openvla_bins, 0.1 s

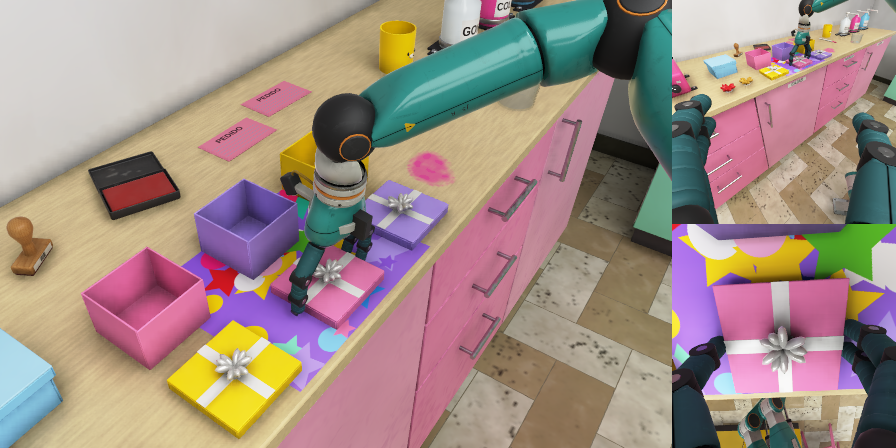R -11 68 790, -9 71 69, 59 -52 62, 105, tips 0 -62 146, 12 60 146, -12 60 146. L 74 348 148, -24 -40 88, 97 -10 22, 126, tips 0 75 145, 12 -74 147, -12 -74 147. Camera 584, 0 -76 -65

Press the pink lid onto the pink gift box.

123 124 118 128 128 128 177 128 135 127 128 122 128 128 123 128 128 128 128 128 128 128 255 128 128 128 128 128 128 128 128 128
